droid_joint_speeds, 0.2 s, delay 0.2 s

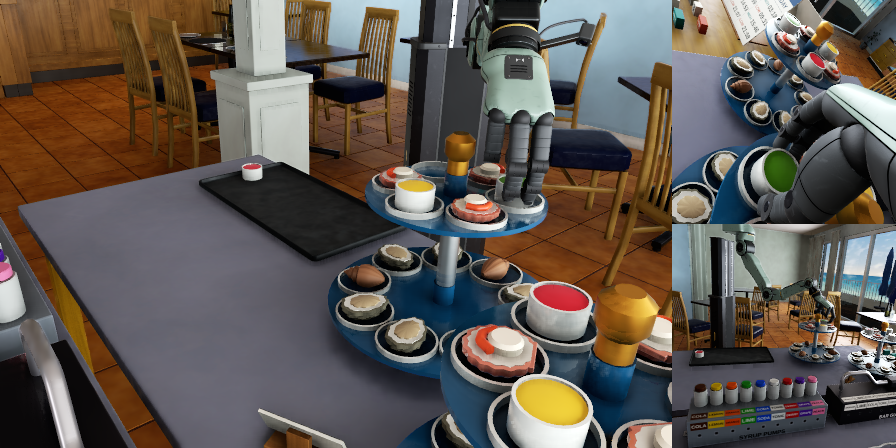R joints 17 34 82 1 -79 -2, 761 -185 253, 0 0 -100, 96 -26 0, 51, tips 20 19 149, 31 89 150, 7 89 150, -14 52 68. Torso joints 789. Base. Camera 1436 -491 517, -90 9 -43, 10 100 1

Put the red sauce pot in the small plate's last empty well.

[0.05, -0.10, 0.61, -0.01, -0.49, 0.02, 0.44, 0.000, 0.006, 0.000, 0.000, 0.000, 0.000, 0.005, -0.001, 0.000, -0.002, -0.002, 0.014, -0.001, 0.000, 0.000, 0.00]
